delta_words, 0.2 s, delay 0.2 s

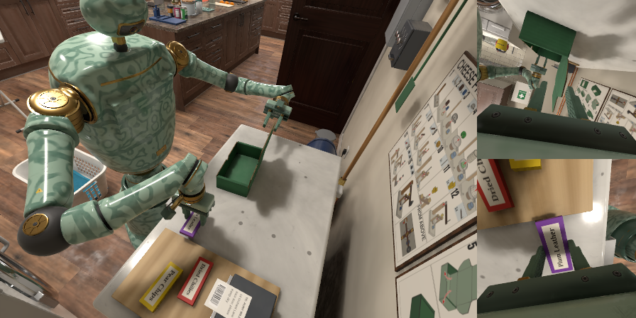R -91 604 352, 0 100 -1, -93 0 37, 44. L 168 519 737, -37 25 -89, 93 13 -35, 37. Base. Camera 656, 5 70 72, 100 -7 0

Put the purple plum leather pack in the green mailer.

R up 5 tipaway 1 tipright 1 close 3 B500500500
